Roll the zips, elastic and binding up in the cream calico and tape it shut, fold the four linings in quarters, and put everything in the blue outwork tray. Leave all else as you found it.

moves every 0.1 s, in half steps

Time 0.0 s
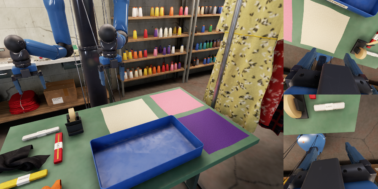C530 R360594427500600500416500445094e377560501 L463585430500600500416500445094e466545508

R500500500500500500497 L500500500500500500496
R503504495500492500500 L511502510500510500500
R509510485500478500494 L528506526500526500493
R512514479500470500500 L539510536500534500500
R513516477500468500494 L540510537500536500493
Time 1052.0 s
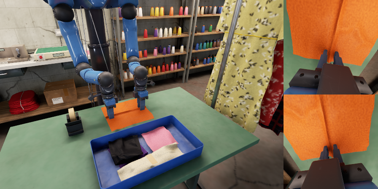C530 R455638428500600500545500410019e405590490 L498638450500600500455500590024e484591527

R500504500500500500495 L500504500500500500495
hold
R500504500500500500496 L500504500502500501495
hold
R500504500500500500497 L500504500500500500495
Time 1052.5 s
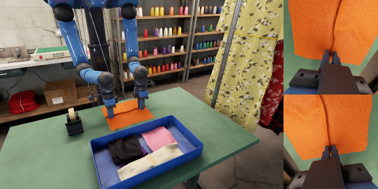C530 R455638428500600500545500410010e405590490 L498638450500600500455500589014e484591527

hold
R500504500500500500497 L500504500500500500497
hold
L499504502500500500497
hold
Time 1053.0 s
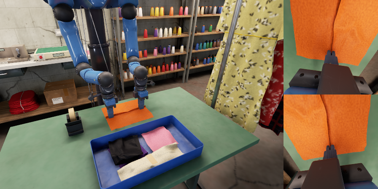C530 R455638428500600500545500410002e405590490 L498638450500600500455500589002e484591528

hold
R498504499502500501504 L500504500502500501504
hold
hold
hold
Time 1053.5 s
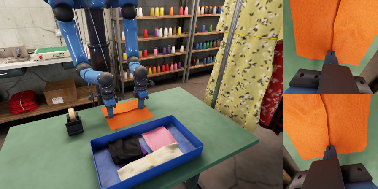C530 R455638428500600500545500411002e405590489 L498638450500600500455500589002e484591527

hold
hold
R499492502496500499500 L502492501498500499500
R499480502494500498500 L500480500495500496500
R499470502492502498500 L500470500493500496500
R499466502492502498500 L499468502493502496500
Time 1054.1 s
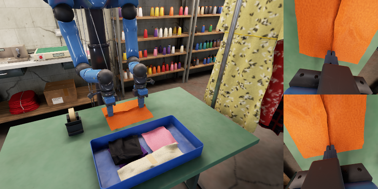C530 R455635428501600496544496410002e404591491 L498635449502600497455504589002e483592529

R500466500492500498500 L500468500492502498500
R501468498493500496500 L501466498492500498500
R501466496491502495500 L503464497491500495500
R501464496489502495500 L503464497489502495500
R501460496489500495500 L502462494489502495500
